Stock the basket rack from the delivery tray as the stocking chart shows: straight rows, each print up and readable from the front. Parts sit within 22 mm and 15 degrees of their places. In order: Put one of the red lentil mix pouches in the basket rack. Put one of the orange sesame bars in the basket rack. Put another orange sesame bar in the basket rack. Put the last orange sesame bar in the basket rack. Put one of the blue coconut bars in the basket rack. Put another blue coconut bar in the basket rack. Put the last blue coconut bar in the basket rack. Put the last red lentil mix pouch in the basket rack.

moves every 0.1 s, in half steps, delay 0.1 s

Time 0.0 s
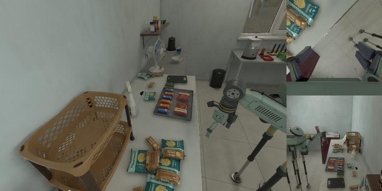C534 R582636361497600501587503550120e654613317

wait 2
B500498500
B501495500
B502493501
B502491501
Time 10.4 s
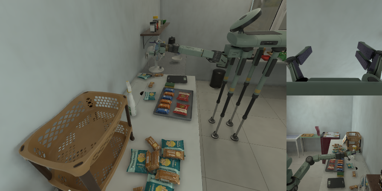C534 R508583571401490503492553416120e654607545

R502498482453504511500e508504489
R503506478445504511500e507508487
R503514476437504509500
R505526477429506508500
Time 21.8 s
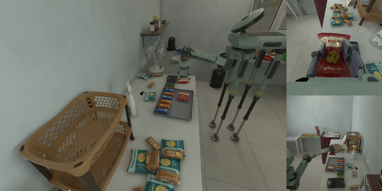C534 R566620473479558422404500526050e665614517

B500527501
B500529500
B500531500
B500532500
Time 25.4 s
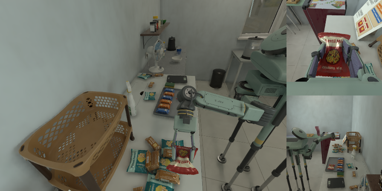C534 R528621318480558421403500525050e626614363

B500544501
B500543501
B500543501
B500541501
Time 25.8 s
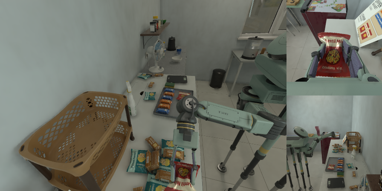C534 R524620301480558421403500525050e621614345

B500539500
B500538500
B500537500
B500536501
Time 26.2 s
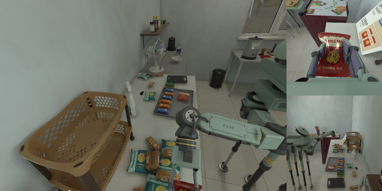C534 R520620284480558421403500525050e617614329

B500535501
B500532501
B500532500
B500530500
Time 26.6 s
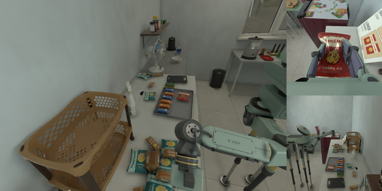C534 R516620270480558421403500524050e614614315

B500529500
B500527500
B500525500
B500523501
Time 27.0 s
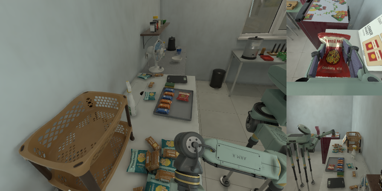C534 R513620259480558421403500525050e611614304

B500521501
B500519500
B500517500
B500516500
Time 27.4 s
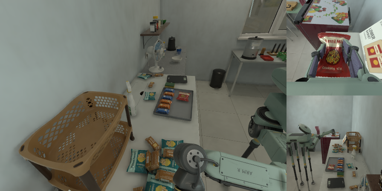C534 R511620250480558421403500524050e609614295

B500514500
B500512500
B500509500
B500507500
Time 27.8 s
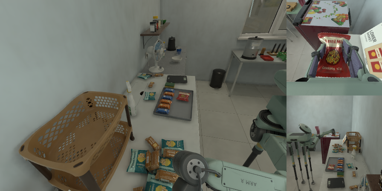C534 R510620244480558421403500524050e608614289

B500505500
B500504500
hold
hold
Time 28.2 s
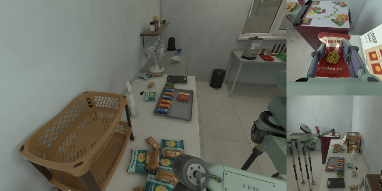C534 R509620242480558421403500524050e607614287

hold
hold
R495502505500504500500
R484510519500512500500
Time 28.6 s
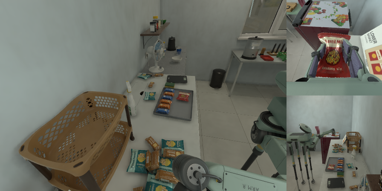C534 R509620242480558421403500524050e607614287

R467520540500524500500
R447532567498540500500
R433542598498554502500
R425550636500570502500
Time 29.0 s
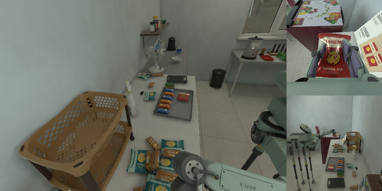C534 R503624249468558425408500540050e608616285

R427548673500584502500
R436546720500600502500
R458536761500612502500
R490520772499612504500
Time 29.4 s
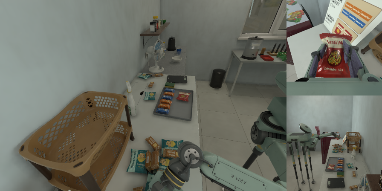C534 R488634283432557454444500583050e611625280

R522502748501598504500
R542492703502580502500
R541488645502558502500e494514501
R529490586502536500500
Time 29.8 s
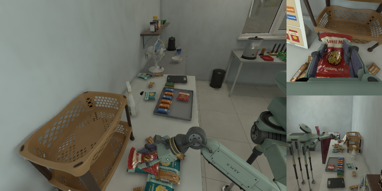C534 R490636333417555507509501600050e610633279

R515494536502518500500
R504498511
R500500500
hold
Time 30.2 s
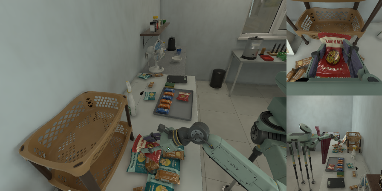C534 R494635344419554521525500597050e610634279

hold
hold
R484500507502500502500
R467502513501500504500
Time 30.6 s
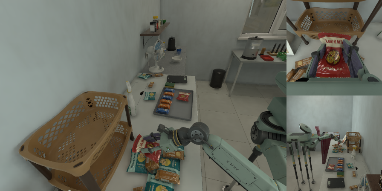C534 R494635344419554521526500597050e610634279

R457504520503500507500
R459504518502500509500
R461502520502500509500
R459502518502500509500
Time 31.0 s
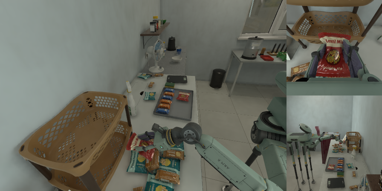C534 R486635348417550523526500597050e604636281

R454496523504500509500
R448492524505500507500
R448490526505500507500
R448490526504502509500
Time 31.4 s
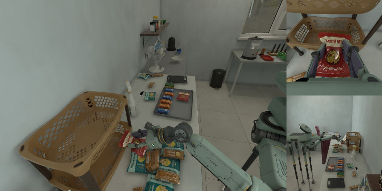C534 R477635352414545524526499597050e597638286

R448490526502502511500
R448490526500502510500
R450492526500502512500
R448494524499504514500
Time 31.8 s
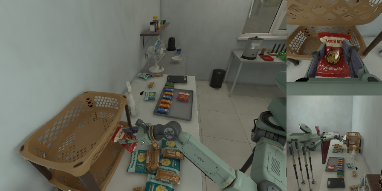C534 R466633357412540526527499596050e589639292

R450498522495504515500
R450500522491504514500
R450502522486506518500
R453506519482506519500e479502524
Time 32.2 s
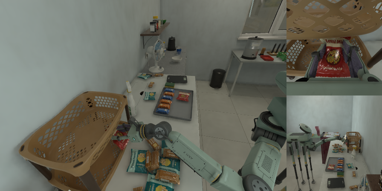C534 R455632362409532527530505595050e582641298

R464514517476508519500
R472518517468510518500
R481520514466512515500
R485518511465512513500
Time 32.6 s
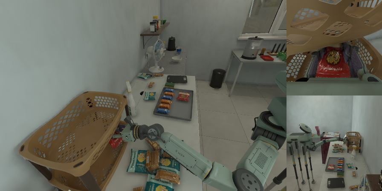C534 R447635366407526527534525591050e578641302

R492516509465512513500
R498514512465512511500
R500512510465512511500
R500508510465512511500
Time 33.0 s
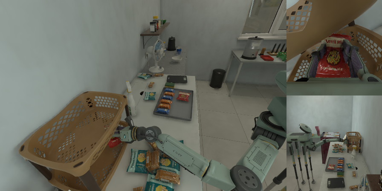C534 R445638368408525529538549578050e578638303

R500504508465512511500e503464505
R502504509465512509500
R503502507463512509500
R501504506465512509500
